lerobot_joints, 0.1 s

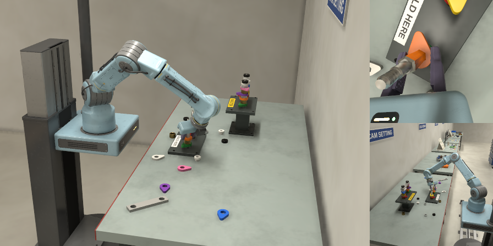R joints 50 53 44 93 -38 87 22, 506 -127 66, -36 45 -82, 78 63 0, 34. Torso joints 511. Base. Camera 790 -1773 783, -17 91 -37, 98 20 2
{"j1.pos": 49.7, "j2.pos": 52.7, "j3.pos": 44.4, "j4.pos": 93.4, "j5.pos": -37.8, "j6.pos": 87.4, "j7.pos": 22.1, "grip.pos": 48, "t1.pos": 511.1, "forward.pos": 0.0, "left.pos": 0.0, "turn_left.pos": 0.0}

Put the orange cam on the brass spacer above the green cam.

{"j1.pos": 49.7, "j2.pos": 52.8, "j3.pos": 44.3, "j4.pos": 93.4, "j5.pos": -37.8, "j6.pos": 87.2, "j7.pos": 22.1, "grip.pos": 63, "t1.pos": 511.0, "forward.pos": 0.0, "left.pos": 0.0, "turn_left.pos": 0.0}
